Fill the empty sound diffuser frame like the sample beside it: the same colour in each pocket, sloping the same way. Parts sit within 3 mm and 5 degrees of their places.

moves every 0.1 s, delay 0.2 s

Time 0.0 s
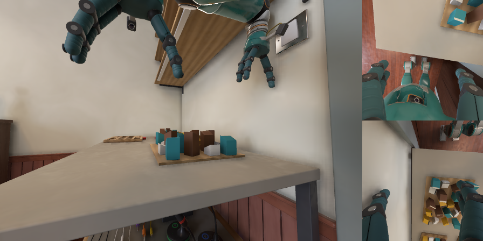C497 R559461347499600500410499457126t500425646i512574647m488574647e502426305 L479473297500600500590500544126t500575645i512426647m488426647e412428267 E475497

hold
B500501500
B500503500
B501506500
B501509500
B501511500
B502514500
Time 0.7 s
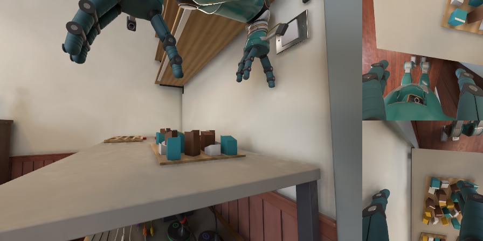C497 R559461347499600500410499457126t500425646i512574647m488574647e502426305 L479473297500600500590500544126t500575645i512426647m488426647e412428267 E475497

B502517500
B502520500
B502522500
B503525500
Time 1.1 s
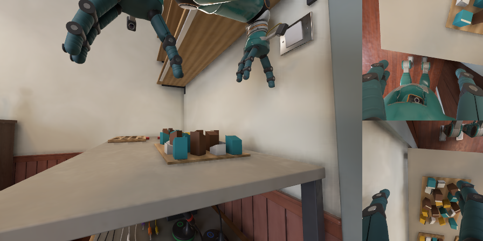C497 R559461347499600500410499457126t500425646i512574647m488574647e502426305 L479473297500600500590500544126t500575645i512426647m488426647e412428266 E475497

B503527500
B504529499
B504531499
B504533500
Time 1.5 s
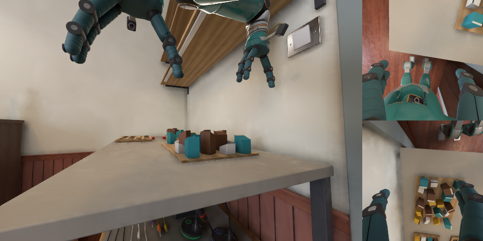C497 R559461347499600500410499457126t500425646i512574647m488574647e502426305 L479473297500600500590500544126t500575645i512426647m488426647e412428266 E475497

B503534500
B504536500
B504537500
B504538500
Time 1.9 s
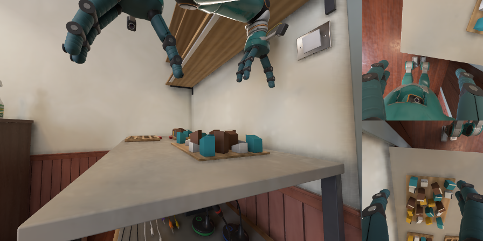C497 R559461347499600500410499457126t500425646i512574647m488574647e502426305 L479474297500600500590500544126t500575645i512426647m488426647e412428266 E475497

B504539500
B505540499
B505540499
B505540500
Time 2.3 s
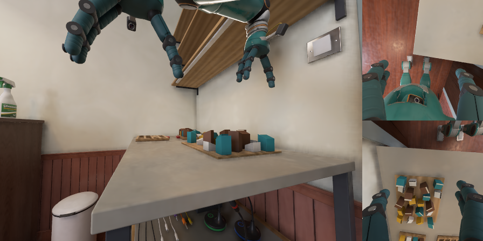C497 R559461347499600500410499457126t500425646i512574647m488574647e502426305 L479473297500600500590500544126t500575645i512426647m488426647e412428266 E475497

B504540500
B504540500
B505540500
B505540500
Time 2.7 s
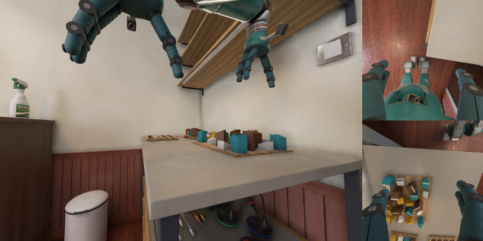C497 R559461347499600500410499457126t500425646i512574647m488574647e502426305 L479474297500600500590500544126t500575645i512426647m488426647e412428266 E475497

B504539500
B504537500
B504536499
B504535499
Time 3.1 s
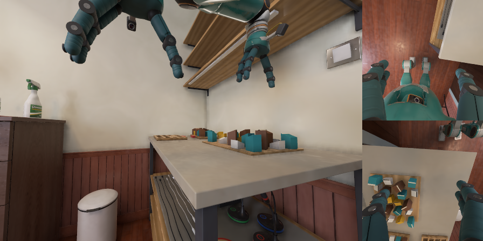C497 R559461347499600500410499457126t500425646i512574647m488574647e503426305 L479474297500600499590500544126t500575645i512426647m488426647e412428266 E475497

B504533500
B504531500
B503530500
B503528500
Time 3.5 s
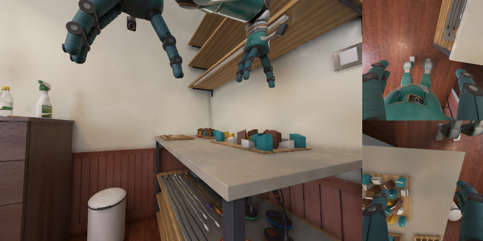C497 R559461347499600500410499457126t500425646i512574647m488574647e503426305 L479473297500600500590500544126t500575645i512426647m488426647e412428267 E475497

B503525500
B503523500
B502520500
B502518500
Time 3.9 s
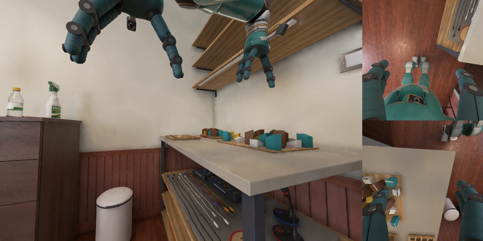C497 R559461347499600500410500457126t500425646i512574647m488574647e503426305 L479473297500600500590500544126t500575645i512426647m488426647e412428267 E475497

B502515500
B501513500
B501510500
B501507500
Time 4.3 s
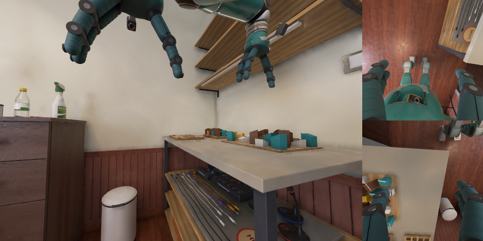C497 R559461347499600500410500457126t500425646i512574647m488574647e503426305 L479473297500600500590500544126t500575645i512426647m488426647e412428267 E475497

hold
hold
hold
hold
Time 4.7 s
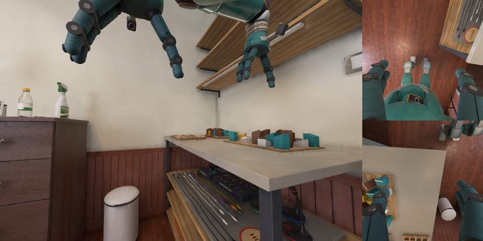C497 R559461347499600500410500457126t500425646i512574647m488574647e503426305 L479473297500600500590500544126t500575645i512426647m488426647e412428267 E475497

hold
E500501
E500514
E499541
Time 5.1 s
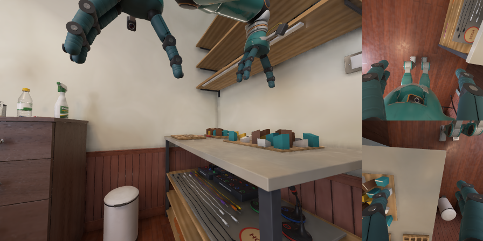C497 R559461347499600500410499457126t500425646i512574647m488574647e502426305 L479473297500600500590500544126t500575645i512426647m488426647e412428267 E475497

E498569
E498584
E498575
hold
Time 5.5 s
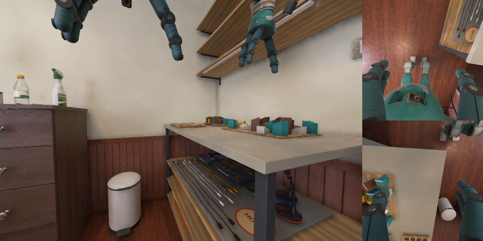C505 R559458346499600500410499457126t500425646i512574647m488574647e502423305 L479470296500600500590500544126t500575645i512426647m488426647e412425266 E475505

hold
hold
hold
hold
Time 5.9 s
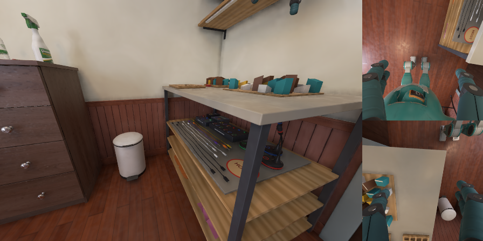C519 R559452346499600500410499457126t500425646i512574647m488574647e502417304 L479465296500600500590500544126t500575645i512426647m488426647e412419265 E474519

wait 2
R500499500 L500499500
R500494499e500503506 L500494500e500502504
R501486499e500503510 L500486499e500500506
R500479500e502497510 L500479500501500500500e502494505
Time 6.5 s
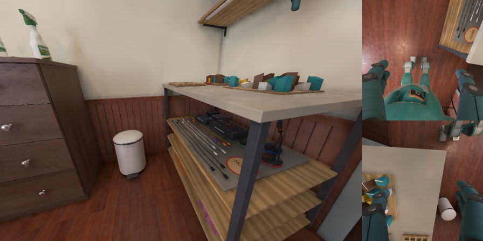C520 R559452346499600500410499457126t500425646i512574647m488574647e502417304 L479464296500600500590500544126t500575645i512426647m488426647e412419265 E474520

R500473499501500501500e504492508 L500473500e503489503
R500473499e504489506 L501473499e504486502
R500476500e504487504 L501476499e503484501
R500478500e503486502 L500478500e503483500
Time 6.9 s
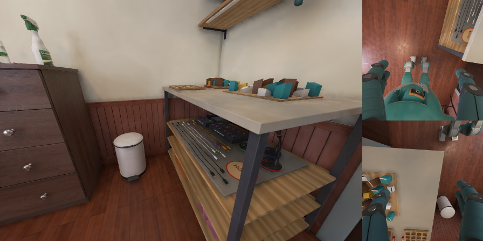C520 R559449345499600501410499457126t500425646i512574647m488574647e503424308 L479462295500600500590500544126t500575645i512426647m488426647e413425266 E474520

R500478500e503484501 L499479500e503483499
R500479500e503481498 L500479500e503483498
R501482500e502482497 L500482500e503484498
R500485501e501484497 L500484501e502487499
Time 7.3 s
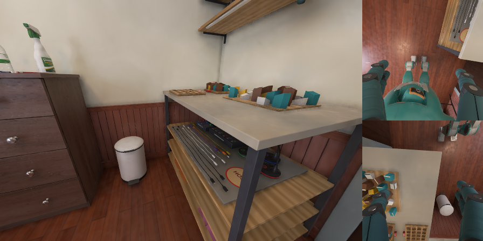C520 R560449344499600501410499457126t500425646i512574647m488574647e505427308 L480462294500600500590500544126t500575645i512426647m488426647e414427265 E474520

R499490502499500499500e500486496 L499489501e501489500
R499498502e499494498 L499498501499500500500e500498501
hold
L500502501
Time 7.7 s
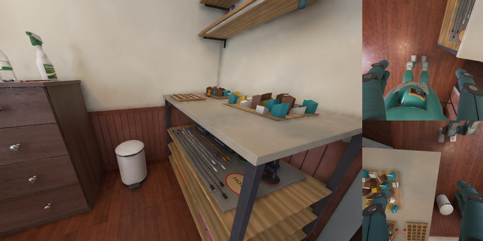C520 R560453343499600501410500457126t500425646i512574647m488574647e507430305 L480466293500600500590500544126t500575645i512426647m488426647e416431263 E474520

hold
hold
L492500493500499500500e489495492
L483502486500497500500e479490484
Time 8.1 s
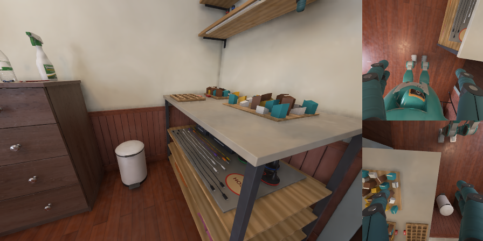C520 R560454344499600500410500457126t500425646i512574647m488574647e506430305 L480466293500600499590500544126t500575645i512426647m488426647e416432264 E474520

L473504478501495500500e469484473
L466506471500493500500e463488468
L458507465500491500500e456499464
L453507461500490500500e454503458
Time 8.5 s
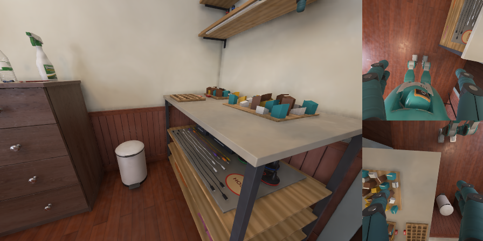C520 R560454343499600500410500457126t500425646i512574647m488574647e506430305 L472468286500600500587500549126t500575645i512426647m488426647e408428257 E474520

L451508459500489500500
L452507459500489500500
L452509459499489500500
L453508460499490501500
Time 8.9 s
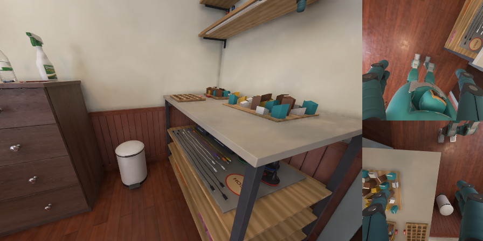C520 R560454343499600500410500457126t500425646i512574647m488574647e506430305 L452471269501600501579499562126t500575645i512426647m488426647e389428239 E474520

L457507465499491501500
L464505470499493500500
L474504478499495500500
L483503485500497501500
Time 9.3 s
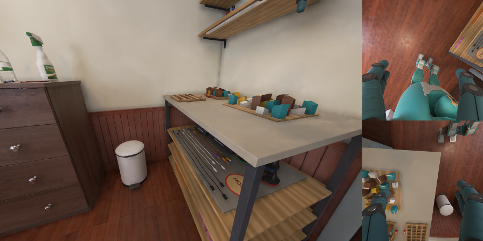C520 R560454343499600500410500457126t500425646i512574647m488574647e506430305 L433475254501600501569499572126t500575645i512426647m488426647e375434214 E474520

L491501493
hold
hold
L501500501
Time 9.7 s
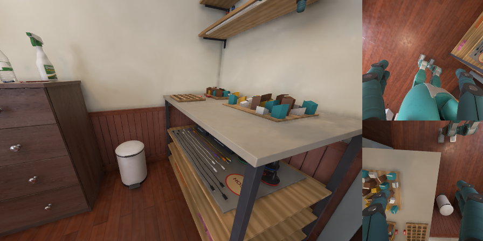C520 R560454343499600500410500457126t500425646i512574647m488574647e506430305 L427476248500600501566499575126t500575645i512426647m488426647e372436200 E474520

hold
hold
R502501500500502499500
R505501501499504497500
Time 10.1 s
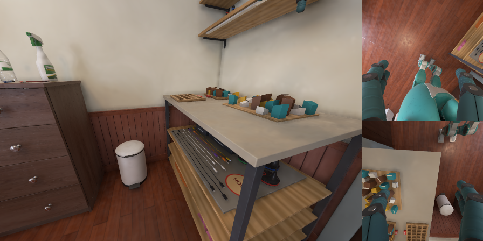C520 R560454343499600500410500457126t500425646i512574647m488574647e506430305 L427476248500600500566500575126t500575645i512426647m488426647e372436201 E474520

R507502501499506496500
R510502501499508494500
R512503500500510493500
R514503501500511491500e502515509
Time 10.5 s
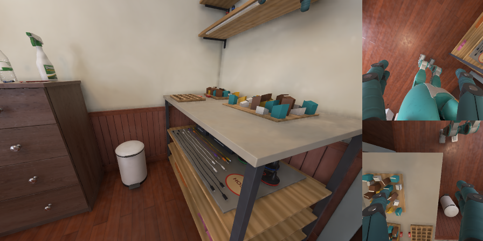C520 R562455344504600499407503463126t500425646i512574647m488574647e507431306 L427476248500600500566500575126t500575645i512426647m488426647e372436201 E474520

R516503501500513490500e503519511 Le501497497
R519502501500515488500
R520501500500517486500
R521500499501518484500
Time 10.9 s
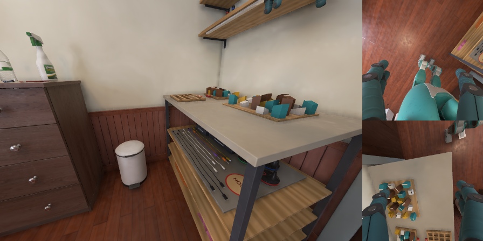C520 R569456344517599497403516480126t500425646i512574647m488574647e507437309 L427475248500600501566500575126t500575645i512426647m488426647e372435200 E474520

R521499499502519482500e504529511
R522498499502520481500e507531512
R522497500503520479500e508532511
R522494499505520477500e509533510
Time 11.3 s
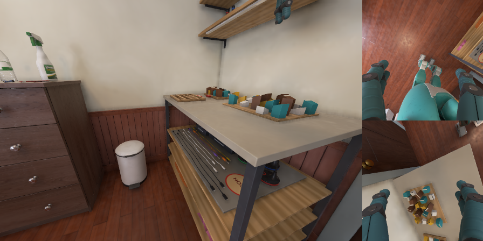C520 R579455344539592491408540507126t500425646i512574647m488574647e509447314 L427475248500600501567500575126t500575645i512426647m488426647e372435200 E474520

R520491498506520474500e510536509
R518489498506519472500e512538508
R516486497506518470500e514539507
R514482495506518468500e517540506
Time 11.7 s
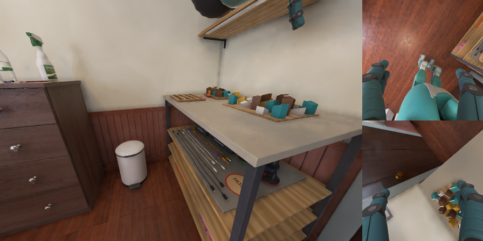C520 R589452343565574482434566535126t500425646i512574647m488574647e513461318 L427476248500600501566500575126t500575645i512426647m488426647e372435200 E474520

R510476491504519464500e522541506
R505467484499520460500e528541505
R497459476492523459500e534538505
R486454472486526463500e537530504
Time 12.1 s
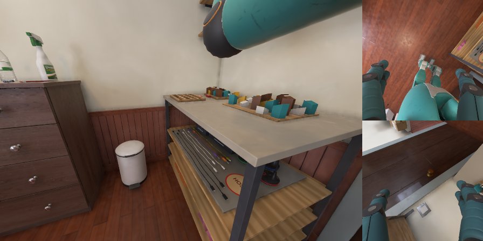C520 R594442339586537464486584552126t500425646i512574647m488574647e520478321 L427475248500600501567500575126t500575645i512426647m488426647e372435200 E474520

R475456473483529468500
R465459476483531472500
R457465481484533476500
R450471488485535478500
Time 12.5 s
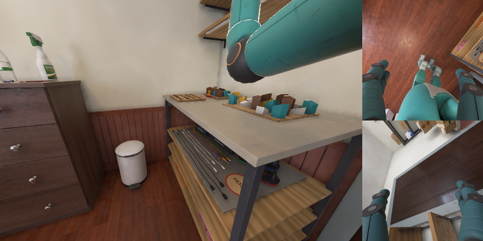C520 R587422327570483431548584527126t500425646i512574647m488574647e535491323 L427475248500600501566500575126t500575645i512426647m488426647e372435200 E474520

R444478496487537479500
R439487505490538479500
R436497514493539479500
R435509522495540478500
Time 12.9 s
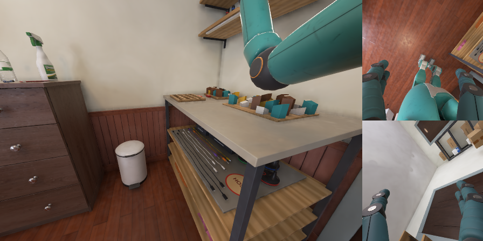C520 R563410323518451415574564479126t500425646i512574647m488574647e550495324 L427475248500600501566500575126t500575645i512426647m488426647e372435200 E474520

R436520531498539476500e532500497
R438531538501537473500e530496497
R440542543504535471500e528492497
R442554545507532468500e524489498
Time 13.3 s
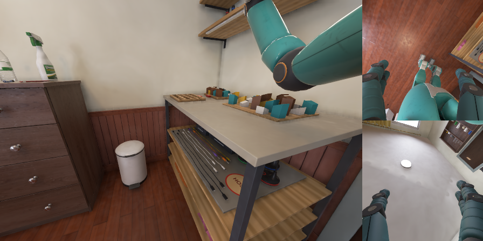C520 R533415334454451426567536435126t500425646i512574647m488574647e564495323 L427475248500600500567500575126t500575645i512426647m488426647e372435200 E474520

R442562542510526465500
R445562533510518465500
R450554521510510467500
R457546512509505471500e493476508
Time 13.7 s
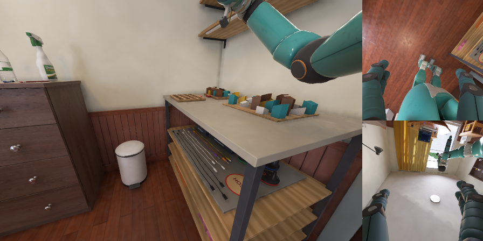C520 R507440352413491451547517413126t500425646i512574647m488574647e573491323 L427476248500600500566500575126t500575645i512426647m488426647e372435200 E474520

R463540507509502473500e492475507
R470539506508502474500e491476507
R477537507507503475500e490478506
R484535508506504475500e490478504
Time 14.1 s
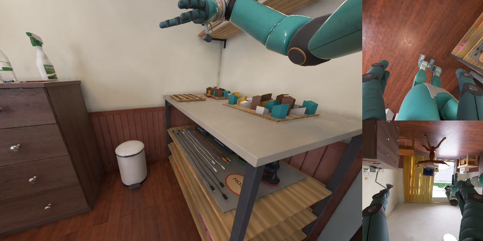C520 R490461358416534459547509412126t500425646i512574647m488574647e570481326 L427475248500600500567500575126t500575645i512426647m488426647e372435200 E474520

R490533509504505475500e489478504
R495531511502507476500e490479503
R499528512499510477500e490481503
R503523512498513477500e490480502
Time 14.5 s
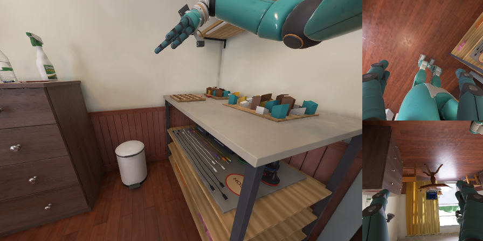C520 R484477362432565467543498410126t500425646i512574647m488574647e566472328 L427475248500600500566500575126t500575645i512426647m488426647e372435200 E474520

R506520513496516478500e490481501
R508515513496518479500e491479500
R510514513496520480500e490482501
R512510514496521482500e491484500
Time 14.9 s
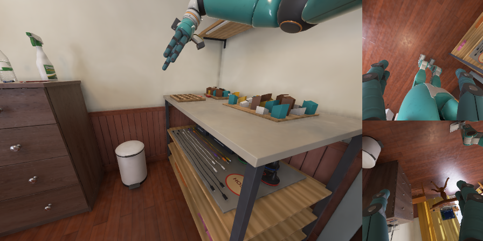C520 R486487367451584475520483403126t500425646i512574647m488574647e561464328 L427476248500600501566500575126t500575645i512426647m488426647e372435200 E474520

R513507514497522483500e493484498
R515505513498522484500e493484499
R516502513499521486500e493485499
R517501513500520487500e495487498
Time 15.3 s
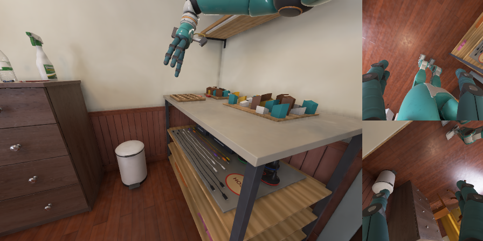C520 R491492374469594483484478404126t500425646i512574647m488574647e558457328 L427475248500600500567500575126t500575645i512426647m488426647e372435200 E474520

R516499513501520488500e495486498
R516498512501519489500e494487498
R516495511501517491500e495489498
R515495509502516492500e498490498
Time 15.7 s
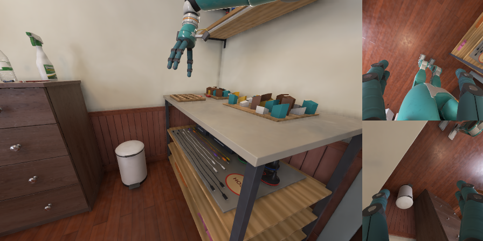C520 R499492379483598491452484414126t500425646i512574647m488574647e555451328 L427475248500600500567500575126t500575645i512426647m488426647e372435200 E474520

R514497508502514492500e497491498
R513494508502512493500
R511496507502511495500
R509495506502509496500
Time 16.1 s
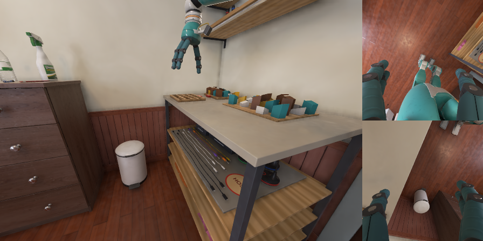C520 R506490384493600496432493427126t500425646i512574647m488574647e554446327 L427475248500600500567500575126t500575645i512426647m488426647e372435200 E474520

R508497504502507496500
R506497503502506497500
R504498502
R502499501500502500500
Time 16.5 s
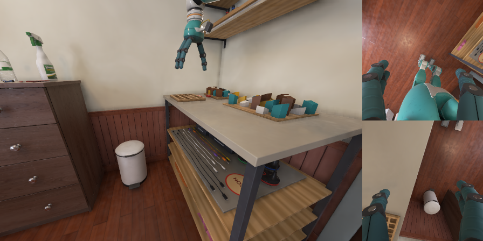C520 R509488386499600499423499436126t500425646i512574647m488574647e553444326 L427475248500600501566500575126t500575645i512426647m488426647e372435200 E474520

hold
hold
hold
B503501496
B510504488
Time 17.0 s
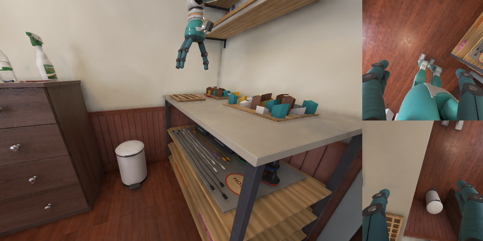C520 R510488386500600500421500438126t500425646i512574647m488574647e553444326 L427475248500600500566500575126t500575645i512426647m488426647e372435200 E474520

B519508478
B528511468
B536514459
B543516451
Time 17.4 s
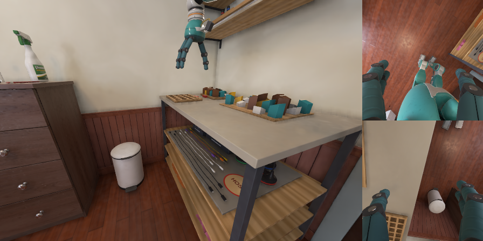C520 R510488386499600500422500438126t500425646i512574647m488574647e552444326 L427475248500600501566500575126t500575645i512426647m488426647e373435198 E474520

B550518444
B556520437
B560521432
B563522428
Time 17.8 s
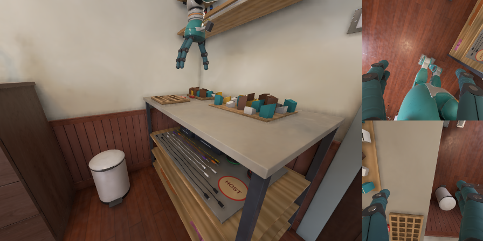C520 R510488386499600500422500438126t500425646i512574647m488574647e552444326 L427475248500600501566500575126t500575645i512426647m488426647e375435195 E474520

B565522425
B567523424
B567523424
B565522426
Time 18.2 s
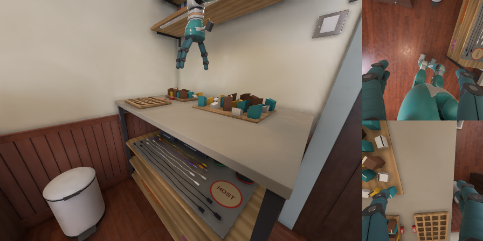C520 R510488386499600500422500438126t500425646i512574647m488574647e552444325 L427475248500600501567500575126t500575645i512426647m488426647e375435194 E474520

B563521429
B559520433
B554519438
B548518445
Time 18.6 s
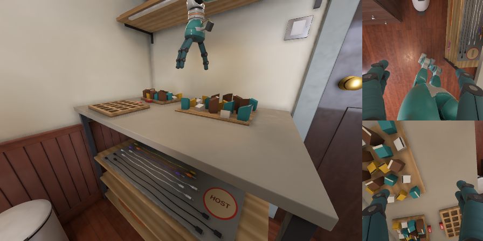C520 R510488386499600500422500438126t500425646i512574647m488574647e553444325 L427475248500600500567500575126t500575645i512426647m488426647e375435194 E474520

L501500499500500500500 B541516452
B534513460
B526510470
B517507480
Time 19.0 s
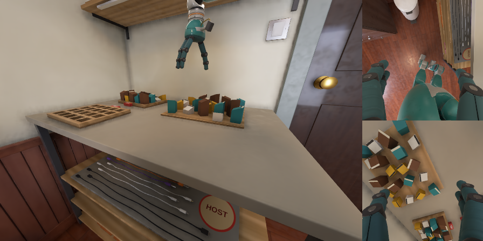C520 R510488386500600500422500438126t500425646i512574647m488574647e553444325 L427475248500600500567500575126t500575645i512426647m488426647e374435197 E474520

L501499498 B509504490
B504502497
B506505500
B513510499
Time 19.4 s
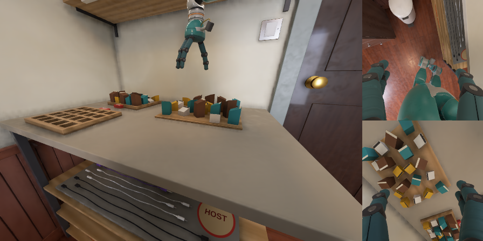C520 R510488386500600500422499438126t500425646i512574647m488574647e553444326 L427475248500600500566500575126t500575645i512426647m488426647e372435200 E474520

R497501502500500499500 B521517498
R496502502 B527522498
B533526498
B538529497
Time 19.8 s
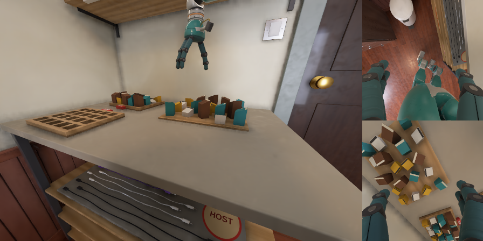C520 R510488386500600500422500438126t500425646i512574647m488574647e554444326 L427475248500600500566500575126t500575645i512426647m488426647e374435199 E474520

B541532497
B544535497
B546536497
B547537496
